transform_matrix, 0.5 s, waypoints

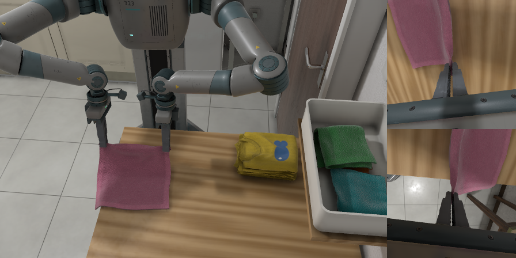R 464 -155 101, 26 -2 -97, 96 -8 26, 4. L 479 73 99, 26 -2 -97, -96 8 -26, 6. Base. Camera 1388 198 1184, -68 -2 -74, -2 100 -1
right matrix: 0.082 0.963 0.258 0.464 0.997 -0.080 -0.019 -0.155 0.002 0.259 -0.966 0.101; gripper: 0.004
left matrix: -0.084 -0.963 0.255 0.479 -0.996 0.081 -0.024 0.073 0.002 -0.257 -0.967 0.099; gripper: 0.006
base: 0.000 0.000 0.000

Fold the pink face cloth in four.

right matrix: 0.067 0.993 0.095 0.544 0.998 -0.067 -0.003 -0.156 0.003 0.095 -0.995 0.106; gripper: 0.002
left matrix: -0.067 -0.993 0.096 0.551 -0.998 0.066 -0.008 0.073 0.002 -0.097 -0.995 0.104; gripper: 0.007
